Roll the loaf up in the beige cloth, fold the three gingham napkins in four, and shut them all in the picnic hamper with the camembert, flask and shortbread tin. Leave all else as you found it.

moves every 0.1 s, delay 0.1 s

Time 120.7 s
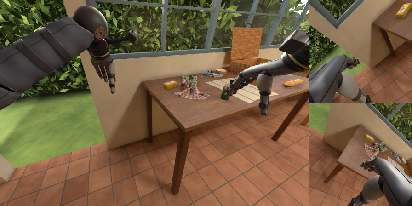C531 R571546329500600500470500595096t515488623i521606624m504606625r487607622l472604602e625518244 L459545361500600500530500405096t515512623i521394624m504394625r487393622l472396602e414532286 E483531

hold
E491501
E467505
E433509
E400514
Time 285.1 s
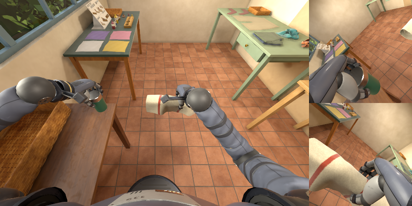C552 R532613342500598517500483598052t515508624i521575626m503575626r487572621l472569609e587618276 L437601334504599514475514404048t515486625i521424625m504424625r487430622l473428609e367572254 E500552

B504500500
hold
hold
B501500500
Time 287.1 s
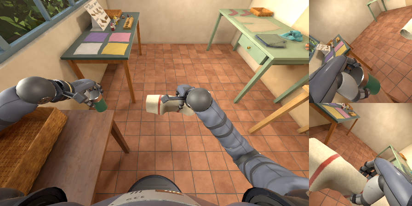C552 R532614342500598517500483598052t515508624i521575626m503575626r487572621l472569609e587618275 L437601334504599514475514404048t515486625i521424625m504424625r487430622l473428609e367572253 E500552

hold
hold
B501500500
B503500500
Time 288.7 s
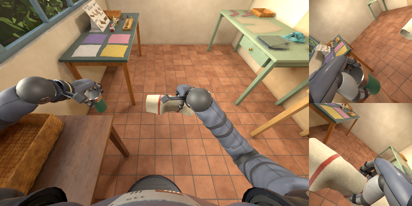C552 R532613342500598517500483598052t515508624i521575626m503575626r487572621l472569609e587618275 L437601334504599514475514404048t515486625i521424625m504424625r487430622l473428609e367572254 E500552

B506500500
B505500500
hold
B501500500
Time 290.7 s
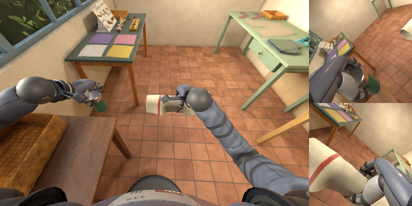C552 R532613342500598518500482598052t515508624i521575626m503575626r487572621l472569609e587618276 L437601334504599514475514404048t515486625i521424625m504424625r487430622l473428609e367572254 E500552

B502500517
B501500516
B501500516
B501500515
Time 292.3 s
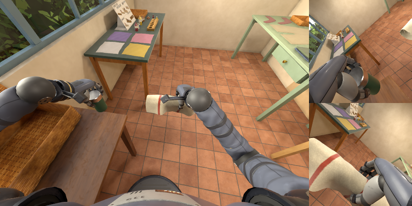C552 R532613342500598517500483598052t515508624i521575626m503575626r487572621l472569609e587618275 L437601334504599514475514404048t515486625i521424625m504424625r487430622l473428609e367572254 E500552

B501500514
B501500515
B502500516
B502500517
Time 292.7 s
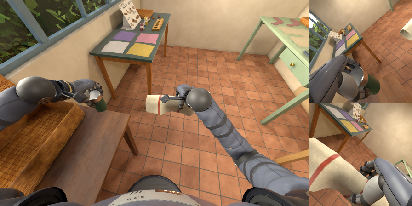C552 R532613342500598517500483598052t515508624i521575626m503575626r487572621l472569609e587618275 L437601334504599514475514404048t515486625i521424625m504424625r487430622l473428609e367572254 E500552

B501500517
B501500517
B502500516
B502500516
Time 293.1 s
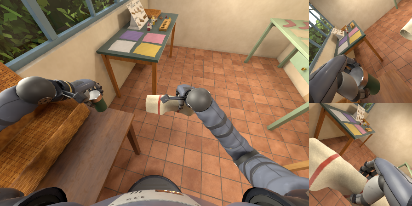C552 R532614342500598517500483598052t515508624i521575626m503575626r487572621l472569609e587618276 L437601334504599514475514404048t515486625i521424625m504424625r487430622l473428609e367572253 E500552

B501500514
B501500512
B501500510
B501500508
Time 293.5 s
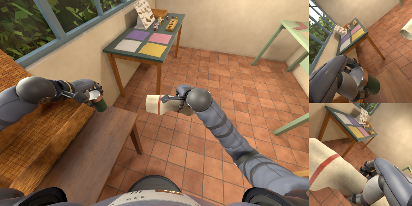C552 R532613342500598517500483598052t515508624i521575626m503575626r487572621l472569609e587618275 L437601334504599514475514404048t515486625i521424625m504424625r487430622l473428609e367572254 E500552

B500500506
Lt499481497i498510499m501508498
B500500501
B501500502
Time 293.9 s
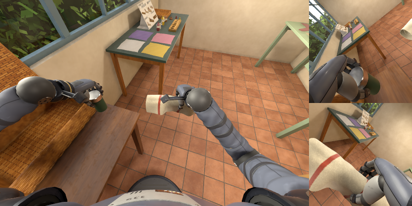C552 R532613342500598517500483598052t515508624i521575626m503575626r487572621l472569609e587618275 L437601334504599514475514404048t515486625i521424625m504424625r487430622l473428609e367572254 E500552

B501500505
B501500507
B501500510
B501500512
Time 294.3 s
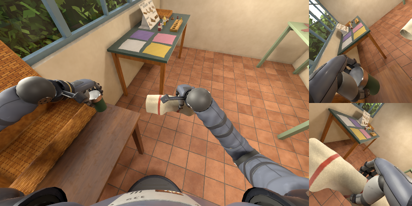C552 R532613342500598517500483598052t515508624i521575626m503575626r487572621l472569609e587618275 L437601334504599514475514404048t514486625i520424626m504424626r487430622l473428609e367572254 E500552

B501500514
B501500515
B501500516
B502500517
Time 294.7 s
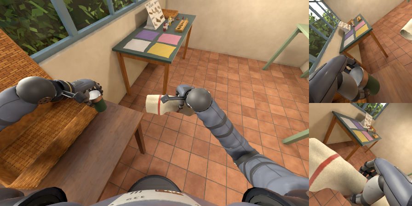C552 R532613342500598517500483598052t515508624i521575626m503575626r487572621l472569609e587618275 L437601334504599514475514404048t514486625i520424626m504424626r487430622l473428609e367572254 E500552

B502500517
B502500517
B501500516
Lt501482497 B501500516
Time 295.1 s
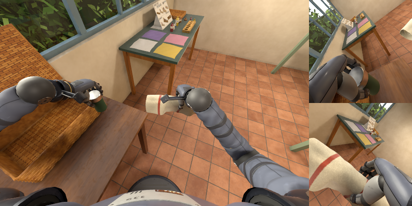C552 R532613342500598517500483598052t515508624i521575626m503575626r487572621l472569609e587618275 L437601334504599514475514404048t514486625i520424626m504424626r487430622l473428609e367572254 E500552

B501500514
B501500512
B501500510
B501500508
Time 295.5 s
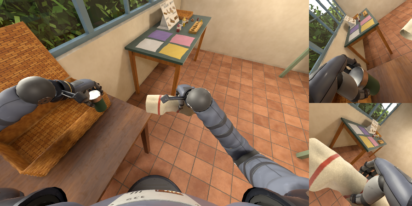C552 R532613342500598517500483598052t515508624i521575626m503575626r487572621l472569609e587618275 L437601334504599514475514404048t514487625i520424626m504424625r487430622l473428609e367572254 E500552

B501500506
hold
B500500502
B500500502
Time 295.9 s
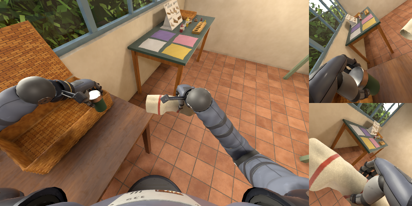C552 R532613342500598517500483598052t515508624i521575626m504575626r487572621l472569609e587618275 L437601334504599514475514404048t514487625i520424626m504424625r487430622l473428609e367572254 E500552

B500500504
B501500507
B501500510
B501500512
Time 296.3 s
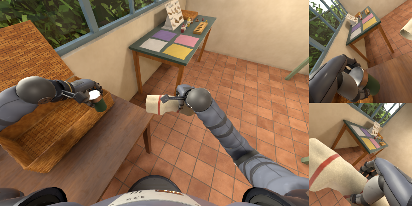C552 R532613342500598518500482598052t515508624i521575626m504575626r487572621l472569609e587618276 L437601334504599514475514404048t514487625i520424626m504424625r487430622l473428609e367572254 E500552

B501500514
B502500515
Lt502481497i500510498 B502500516
B502500517
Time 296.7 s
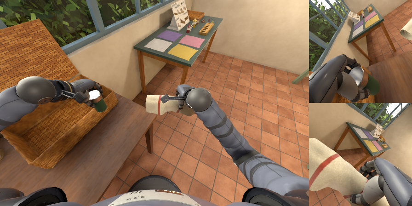C552 R532613342500598518500482598052t515508624i521575626m504575626r487572621l472569609e587618276 L437601334504599514475514404048t514487625i520424626m504424625r487430622l473428609e367572254 E500552

B501500518
B501500517
B501500516
B502500515
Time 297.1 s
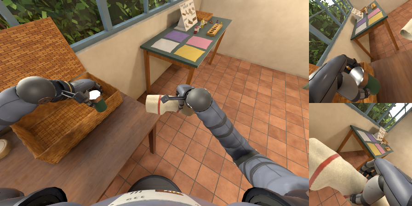C552 R532613342500598517500483598052t515508624i521575626m504575626r487572621l472569609e587618275 L437601334504599514475514404048t515487625i521424626m504424625r487430622l473428609e367572254 E500552

B502500514
B501500512
B501500510
B501500508
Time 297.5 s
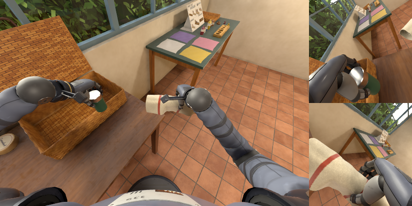C552 R532614342500598517500483598052t515508624i521575626m504575626r487572621l472569609e587618275 L437601334504599514475514404048t515487625i521424626m504424625r487430622l473428609e367572253 E500552

B500500506
hold
B500500501
B501500502
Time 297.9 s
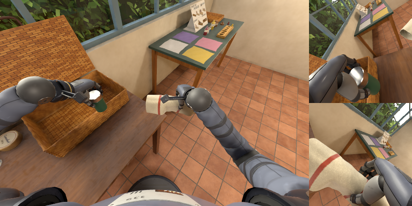C552 R532613342500598517500483598052t515508624i521575626m504575626r487572621l472569609e587618275 L437601334504599514475514404048t515487625i521424626m504424625r487430622l473428609e367572254 E500552

B501500505
B501500508
B501500510
B501500512
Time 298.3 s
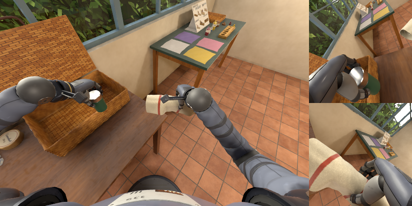C552 R532613342500598517500483598052t515508624i521575626m504575626r487572621l472569609e587618275 L437601334504599514475514404048t515487625i521424626m504424625r487430622l473428609e367572254 E500552

B501500513
B501500515
B501500516
B502500517
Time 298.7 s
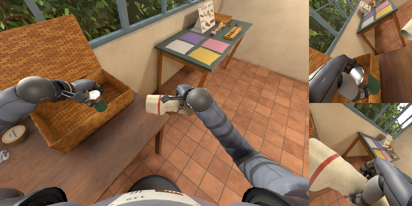C552 R532613342500598517500483598052t515508624i521575626m504575626r487572621l472569609e587618275 L437601334504599514475514404048t515487625i521424626m504424625r487430622l473428609e367572254 E500552

B502500517
B502500517
B501500516
B501500515
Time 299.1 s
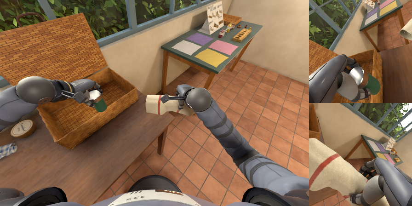C552 R532613342500598517500483598052t515508624i521575626m504575626r487572621l472569609e587618276 L437601334504599514475514404048t515487625i521424626m504424625r487430622l473428609e367572253 E500552

B501500514
B502500513
B501500511
B501500508
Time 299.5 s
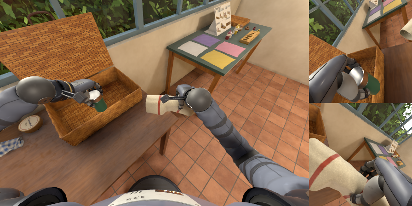C552 R532613342500598518500482598052t515508624i521575626m504575626r487572621l472569609e587618276 L437601334504599514475514404048t515487625i521424626m504424625r487430622l473428609e367572254 E500552

B500500506
hold
hold
B501500502
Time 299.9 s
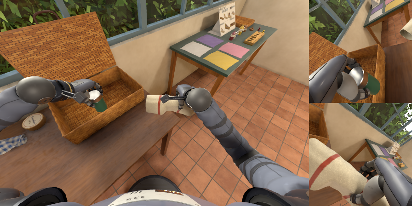C552 R532613342500598517500483598052t515508624i521575626m504575626r487572621l472569609e587618275 L437601334504599514475514404048t515487625i521424626m504424625r487430622l473428609e367572254 E500552

B501500504
B501500507
Lt500481497 B501500510
B501500512
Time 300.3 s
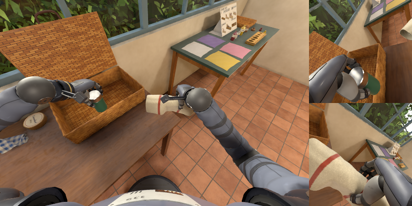C552 R532613342500598517500483598052t515508624i521575626m504575626r487572621l472569609e587618275 L437601334504599514475514404048t515487625i521424626m504424625r487430622l473428609e367572253 E500552

B501500514
B501500515
B502500516
B502500517
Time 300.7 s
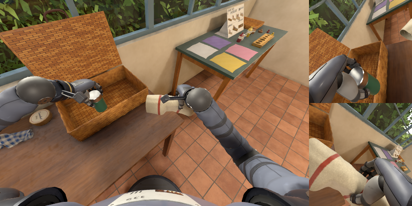C552 R532613342500598517500483598052t515508624i521575626m504575626r487572621l472569609e587618276 L437601334504599514475514404048t515487625i521424626m504424625r487430622l473428609e367572253 E500552

B502500517
B501500517
B501500516
B501500516
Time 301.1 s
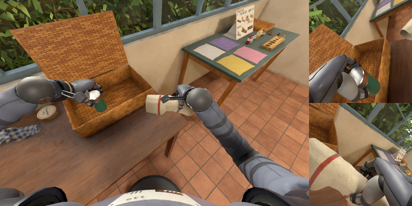C552 R532613342500598517500483598052t515508624i521575626m504575626r487572621l472569609e587618275 L437601334504599514475514404048t515487625i521424626m504424625r487430622l473428609e367572253 E500552

B502500514
B501500512
B501500510
B501500509
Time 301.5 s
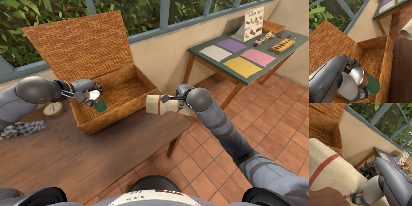C552 R532613342500598518500482598052t515508624i521575626m504575626r487572621l472569609e587618276 L437601334504599514475514404048t515487625i521424626m504424625r487430622l473428609e367572253 E500552

B501500506
B500500503
hold
B500500502
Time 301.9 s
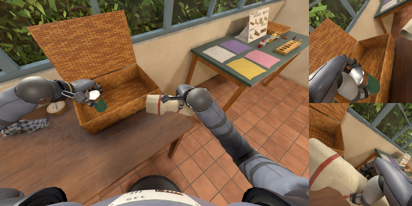C552 R532613342500598517500483598052t515508624i521575626m504575626r487572621l472569609e587618275 L437601334504599514475514404048t515487625i521424626m504424625r487430622l473428609e367572254 E500552

B501500505
B501500508
B501500510
B501500511
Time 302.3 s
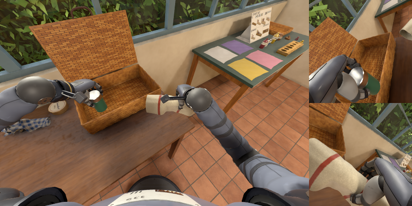C552 R532613342500598518500482598052t515508624i521575626m504575626r487572621l472569609e587618276 L437601334504599514475514404048t515487625i521424626m504424625r487430622l473428609e367572253 E500552

B501500513
B501500515
B501500517
B502500517
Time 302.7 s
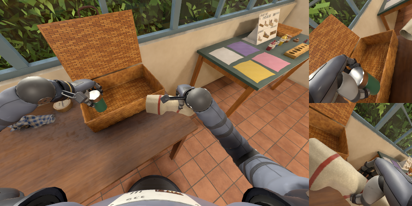C552 R532613342500598517500483598052t515508624i521575626m504575626r487572621l472569609e587618275 L437601334504599514475514404048t515487625i521424626m504424625r487430622l473428609e367572254 E500552

B502500517
B502500517
B501500516
B501500515
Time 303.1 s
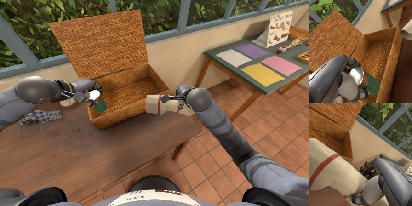C552 R532613342500598517500483598052t515508624i521575626m504575626r487572621l472569609e587618275 L437601334504599514475514404048t515487625i521424626m504424625r487430622l473428609e367572254 E500552

B501500514
B502500513
B501500510
B501500508
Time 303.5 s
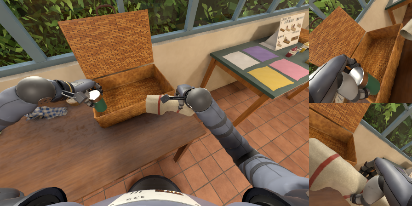C552 R532613342500598518500482598052t515508624i521575626m504575626r487572621l472569609e587618276 L437601334504599514475514404048t515487625i521424626m504424625r487430622l473428609e367572254 E500552

B500500506
hold
hold
B501500502
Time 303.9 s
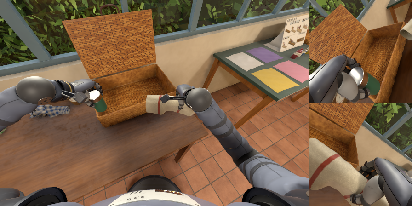C552 R532613342500598517500483598052t515508624i521575626m504575626r487572621l472569609e587618275 L437601334504599514475514404048t515487625i521424626m504424625r487430622l473428609e367572254 E500552

B501500505
B501500508
B501500510
B501500512
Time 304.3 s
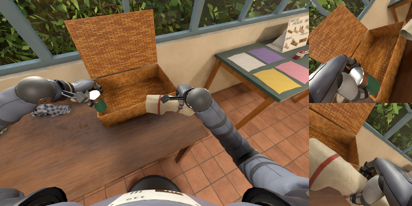C552 R532613342500598517500483598052t515508624i521575626m504575626r487572621l472569609e587618276 L437601334504599514475514404048t515487625i521424626m504424625r487430622l473428609e367572253 E500552

B501500513
B501500515
B502500516
B502500517
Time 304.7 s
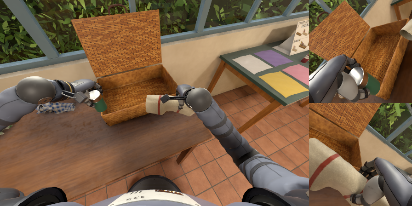C552 R532613342500598517500483598052t515508624i521575626m504575626r487572621l472569609e587618276 L437601334504599514475514404048t515487625i521424626m504424625r487430622l473428609e367572253 E500552

B502500517
B501500517
B501500516
B501500515
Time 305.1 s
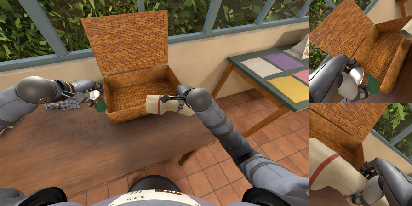C552 R532613342500598517500483598052t515508624i521575626m504575626r487572621l472569609e587618275 L437601334504599514475514404048t515487625i521424626m504424625r487430622l473428609e367572254 E500552

B502500514
B501500513
B501500511
B501500508
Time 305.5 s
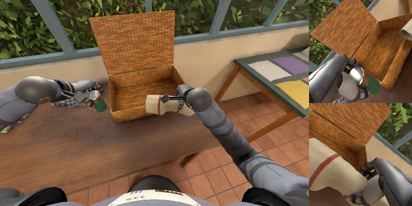C552 R532613342500598517500483598052t515508624i521575626m504575626r487572621l472569609e587618275 L437601334504599514475514404048t515487625i521424626m504424625r487430622l473428609e367572254 E500552

B501500506
hold
B500500502
B500500503
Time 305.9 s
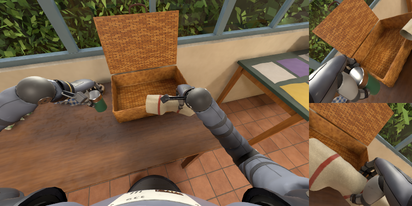C552 R532613342500598517500483598052t515508624i521575626m504575626r487572621l472569609e587618275 L437601334504599514475514404048t515487625i521424626m504424625r487430622l473428609e367572254 E500552

B501500507
B501500511
B501500515
B502500519
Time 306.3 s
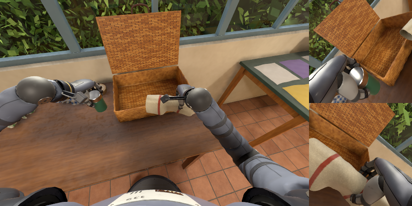C552 R532613342500598518500482598052t515508624i521575626m504575626r487572621l472569609e587618275 L437601334504599514475514404048t515487625i521424626m504424625r487430622l473428609e367572254 E500552

B502500522
B502500524
R499499500 L499499499 B502500525
B503500527
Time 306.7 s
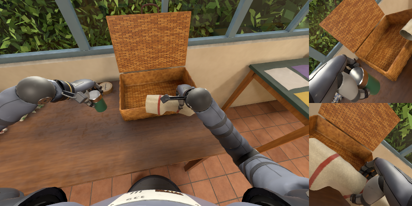C552 R532613342500598517500483598052t515508624i521575626m504575626r487572621l472569609e587618275 L437601334504599514475514404048t515487625i521424626m504424625r487430622l473428609e367572254 E500552

Li500510498m500508497 B503500527
B503500527
B502500526
B502500525
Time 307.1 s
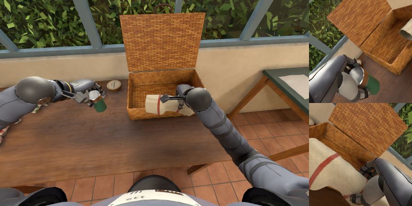C552 R531613342500598517500483598053t515508624i521575626m504575626r487572621l472569609e587618277 L437601334504599514475514404048t515487625i521424625m504424625r487430622l473428609e367572252 E500552

B502500523
B502500520
L501499500 B502500517
R502500499 B501500513
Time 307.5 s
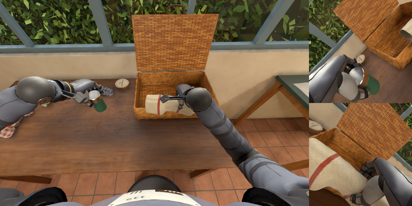C552 R531613342500598517500483598053t515508624i521575626m504575626r487572621l472569609e587618276 L437601334504599514475514404048t515487625i521424625m504424625r487430622l473428609e367572253 E500552

B501500510
R501499499 B501500506
hold
hold
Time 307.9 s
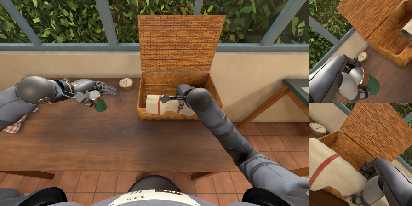C552 R532613342500598518500482598053t515508624i521575626m504575626r487572621l472569609e587618275 L437601334504599514475514404048t515487625i521424625m504424625r487430622l473428609e367572254 E500552

hold
hold
hold
hold
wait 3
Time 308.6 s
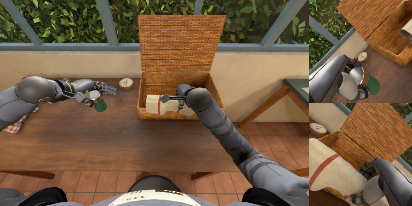C552 R532613342500598517500483598053t515508624i521575626m504575626r487572621l472569609e587618275 L437601334504599514475514404048t515487625i521424625m504424625r487430622l473428609e367572253 E500552

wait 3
Re498504505 L500498499e500504502
R500498500e497507509 Le500508503
Re495509512 Le500512504
Re495510512 L500498500e501514505
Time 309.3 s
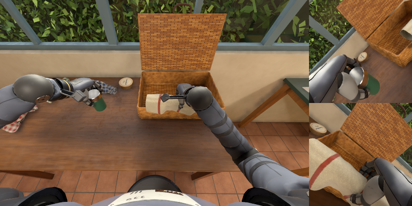C552 R531611342500598517500483598053t515508624i521575626m504575626r487572621l472569609e587617277 L437598334504599514475514404048t515487625i521424625m504424625r487430622l473428609e367572254 E500552

Re494512514 Le501516507
Re494512515 Le501517508
R500499499e494511515 Le502518508
Re494510514 Le502518508
